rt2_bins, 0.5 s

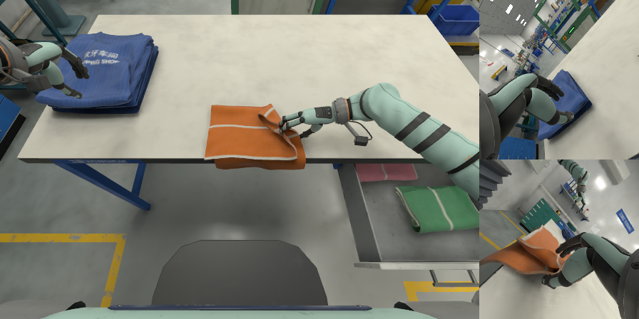R 476 -146 834, 2 46 -89, 3 89 46, 51, tips 13 7 104, 18 70 106, 3 71 105. L 483 332 1002, 17 0 -99, -99 0 -17, 35, tips 13 -15 105, 17 -63 106, 3 -63 106. Base. Head 0 53. Camera 158 1 1298, 45 0 -89, 0 -100 0

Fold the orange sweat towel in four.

0 127 117 128 111 130 129 95 128 128 128 128 128 128 128 128 128 128 128 128 128 128 128 143 128 128 128 128 128 128 128 128 128 128 128 128 128 128
